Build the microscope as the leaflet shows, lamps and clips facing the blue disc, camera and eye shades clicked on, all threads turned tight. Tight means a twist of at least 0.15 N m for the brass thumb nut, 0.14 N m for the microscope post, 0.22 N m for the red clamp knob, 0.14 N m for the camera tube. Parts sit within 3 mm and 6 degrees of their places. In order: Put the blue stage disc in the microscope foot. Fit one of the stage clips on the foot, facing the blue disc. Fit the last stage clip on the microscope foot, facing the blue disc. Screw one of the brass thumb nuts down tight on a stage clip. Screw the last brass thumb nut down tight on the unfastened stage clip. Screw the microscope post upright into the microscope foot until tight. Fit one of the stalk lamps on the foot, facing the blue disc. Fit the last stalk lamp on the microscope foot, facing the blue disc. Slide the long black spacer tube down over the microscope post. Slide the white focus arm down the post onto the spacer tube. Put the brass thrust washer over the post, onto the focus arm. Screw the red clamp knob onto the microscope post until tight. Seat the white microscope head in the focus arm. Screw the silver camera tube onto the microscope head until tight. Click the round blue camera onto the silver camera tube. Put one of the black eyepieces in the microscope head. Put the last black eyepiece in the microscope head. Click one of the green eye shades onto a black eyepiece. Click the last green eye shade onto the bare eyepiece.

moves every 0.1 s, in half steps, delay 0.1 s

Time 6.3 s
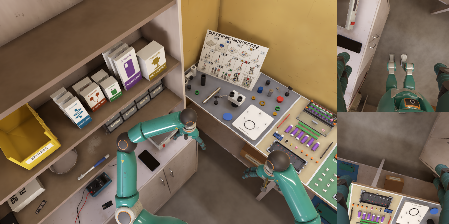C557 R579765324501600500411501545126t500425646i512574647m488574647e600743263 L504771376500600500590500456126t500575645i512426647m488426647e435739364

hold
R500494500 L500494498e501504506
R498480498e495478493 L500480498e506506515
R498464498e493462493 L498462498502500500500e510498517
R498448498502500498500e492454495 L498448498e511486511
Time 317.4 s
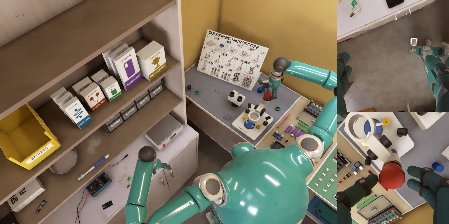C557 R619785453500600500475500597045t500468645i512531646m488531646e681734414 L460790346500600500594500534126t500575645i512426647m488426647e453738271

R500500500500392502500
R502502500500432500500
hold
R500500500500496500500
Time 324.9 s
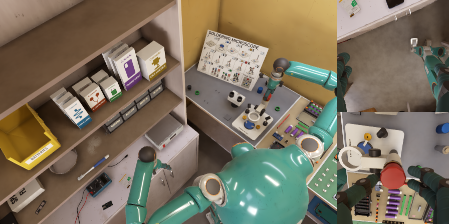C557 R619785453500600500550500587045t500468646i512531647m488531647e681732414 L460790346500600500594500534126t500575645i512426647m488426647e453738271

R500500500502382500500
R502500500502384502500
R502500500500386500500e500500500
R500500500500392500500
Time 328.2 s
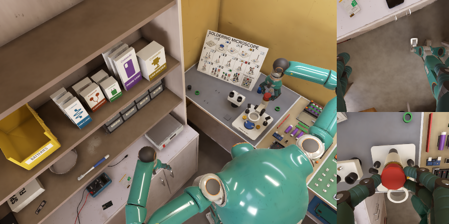C557 R618786453500600500560500420033t500474645i512524646m488524646e681730413 L460790346500600500594500534126t500575645i512426647m488426647e453738271

R500498500500616500500e500490496
R502500500500616500500
R502498500498616500500
R500498500498616500500
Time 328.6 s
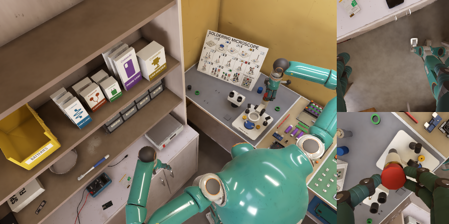C557 R619786453500600501478501402033t500474645i512524646m488524646e681729413 L460790346500600500594500534126t500575645i512426647m488426647e453738271

R500498500498616500500
R500498500500616500500e498488496
R500498500500616500500
R500498500498616500500
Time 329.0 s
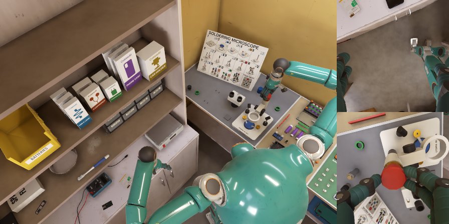C557 R619786453500600500412500453033t500475645i512524646m488524646e681728412 L460790346500600500594500534126t500575645i512426647m488426647e453738271

R500500500498608500500
R500498500500570500500
R500498500500526500500
hold
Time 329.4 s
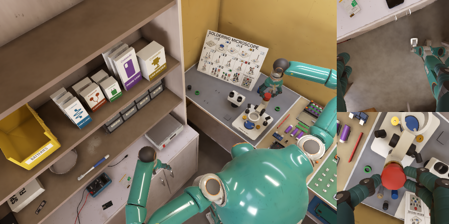C557 R619786453500600500403500523033t500474645i512524646m488524646e681727412 L460790346500600500594500534126t500575645i512426647m488426647e453738271

hold
R500498502500498500500t500514496i500489497m500489497
R500498502500496500500t500501500i500499500m500499500
R500498500500492500500t500499500i500501500m500501500
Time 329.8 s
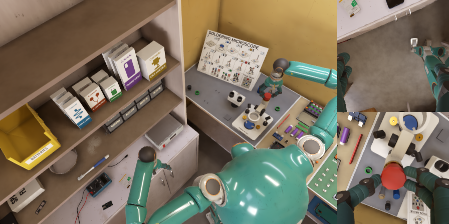C557 R619786453500600500403500524033t500474645i512525647m488524646e681727412 L460790346500600500594500534126t500575645i512426647m488426647e453738271

R500500500500486500500t500498500i500503500m500503500
R500500500500476500500t500497500i500503500m500504500
R500500500500462502500t500496500i500505500m500505500
R500500500500430502500t500496500
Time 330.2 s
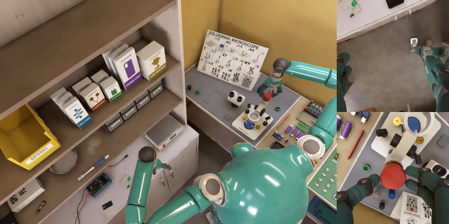C557 R619786453500600500400500510040t500470646i512528647m488528647e681727412 L460790346500600500594500534126t500575645i512426647m488426647e453738271

R502500500502402500500t500498500e500500500
R500500500502388500500
R500500500502384500500
R500500502502384500500
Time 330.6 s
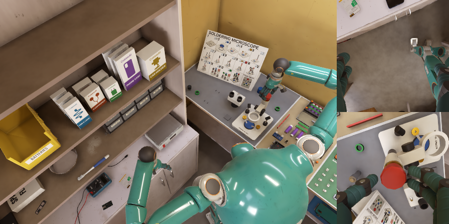C557 R619786453500600500419500441046t500468646i512531647m488531647e681728412 L460790346500600500594500534126t500575645i512426647m488426647e453738271

R500500502502384500500e496502504
R498500500502384500500
R498498500502382500500
R500502498500382500500
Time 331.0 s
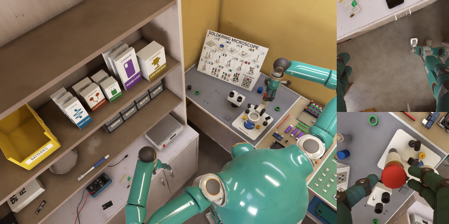C557 R618785453500600501493501400046t500468646i512531647m488531647e681729413 L460790346500600500594500534126t500575645i512426647m488426647e453738271

R500498500502386500500e500500500
R500500500502384500500
R500498500502384500500
R500500498500384500500
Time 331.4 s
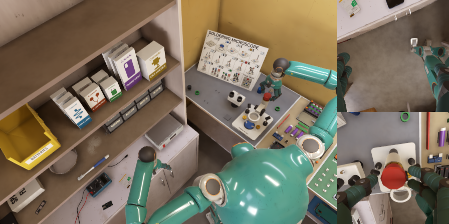C557 R618785453500600500571500429046t500468646i512531647m488531647e681730413 L460790346500600500594500534126t500575645i512426647m488426647e453738271

R500500498500384500500
R500500500502384502500e500500500
R500500500502382502500
R500500498502384500500
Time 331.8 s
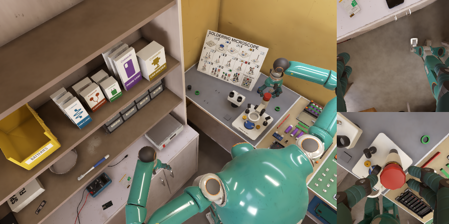C557 R619785453500600500600500508046t500468646i512531647m488531647e681731413 L460790346500600500594500534126t500575645i512426647m488426647e453738271

R500500500502384500500
R500500500502384500500
R500500500502384500500e500502500
R500500500502386500500
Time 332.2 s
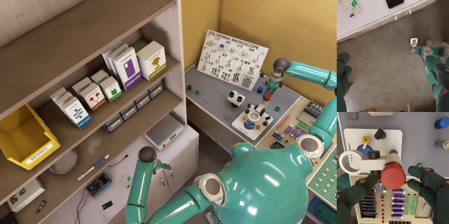C557 R619786453500600500558500582046t500468646i512531647m488531647e682733414 L460790346500600500594500534126t500575645i512426647m488426647e453738271

R500500500500384500500
R502502500500384500500
R500500500502384502500e500500500
R500500500502386500500
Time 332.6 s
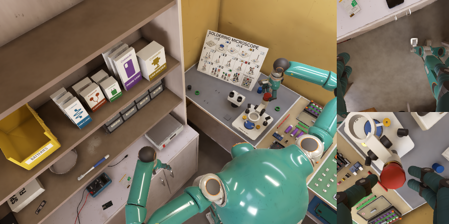C557 R619785453500600500475500597046t500468646i512531647m488531647e682734414 L460790346500600500594500534126t500575645i512426647m488426647e453738271

R500500500502392500500
R500500500500432500500
R500500500500476500500
R500500500500496500500
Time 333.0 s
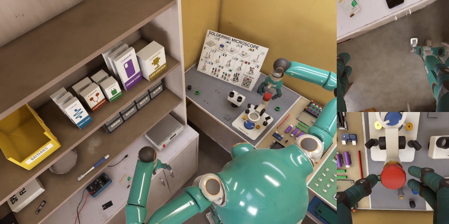C557 R619786453500600500424500565046t500468646i512531647m488531647e682735414 L460790346500600500594500534126t500575645i512426647m488426647e453738271

hold
Rt500505500i500495500m500496500
R500500500500502500500i500494500m500495500
R500502500500504500500t500505500m500495500
R500502500500508500500t500505500i500494500m500495500
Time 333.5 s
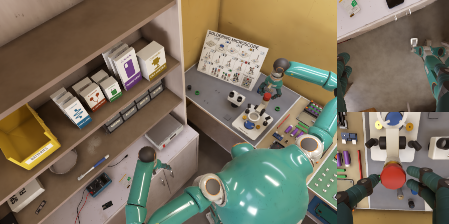C557 R619786453500600500423500564040t500471646i512528647m488528647e682735414 L460790346500600500594500534126t500575645i512426647m488426647e453738271

R500500500500514500500t500501500i500494500m500495500
R500500500498524500500t500502500i500499500m500499500
R500500500498538500500t500512497i500492498m500493498
R500500500500570500500t500522492i500485494m500485495
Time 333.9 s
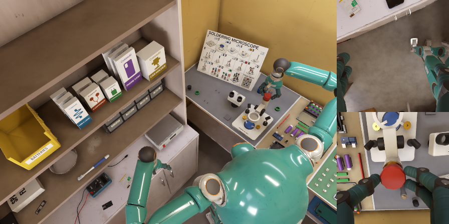C557 R619786453500600500431500572036t500472646i512525647m488525647e682735414 L460790346500600500594500534126t500575645i512426647m488426647e453738271

R500500500500598498500t500528488i500479492m500480493e500490496
R500500500498612498500m500480493
R500500500498616500500t500527488i500478492m500479493
R500500502498618500500
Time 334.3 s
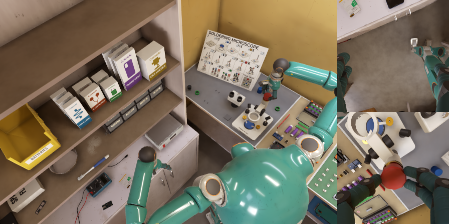C557 R619786453500600500489500599032t500475645i512524646m488524646e681733414 L460790346500600500594500534126t500575645i512426647m488426647e453738271

R500498502498616500500
R500498502498616498500e500492498
R500500502500616498500
R500500502500616500500
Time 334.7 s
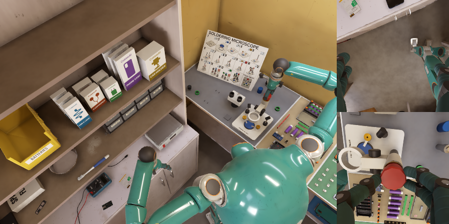C557 R618786453500600500569500573032t500474645i512524646m488524646e681733414 L460790346500600500594500534126t500575645i512426647m488426647e453738271

R502498502498618500500
R502498502498618500500e498490498
R500500502498616500500
R502498502498616500500
